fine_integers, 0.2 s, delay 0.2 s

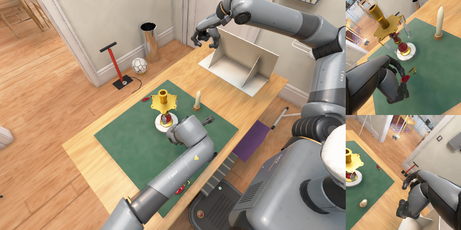R 570 -274 341, -11 -4 -99, 98 16 -11, 16, tips 17 23 107, 26 69 109, 6 44 74, -13 40 66. L 409 38 134, -27 -4 -96, -96 5 27, 5, tips 17 -30 108, 25 -59 109, 6 -44 68, -13 -41 60. Camera 240 243 762, 39 -37 -84, -72 -70 -3
57044,-27363,34126,-19935,-23519,1596,1622,1729,2346,10725,2596,6876,10901,560,4360,7442,-1313,4040,6628,40854,3756,13430,20096,-21000,-2397,484,1703,-3025,10764,2503,-5895,10911,560,-4425,6784,-1334,-4134,6050

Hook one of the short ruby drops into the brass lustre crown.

57082,-27372,34107,-19941,-23514,1608,1630,1735,2351,10726,2619,6878,10839,560,4362,7453,-1330,4077,6582,51428,9547,11216,20383,-15270,3292,0,1784,-3380,10660,2504,-5502,10686,560,-4425,6584,-1334,-4234,5850
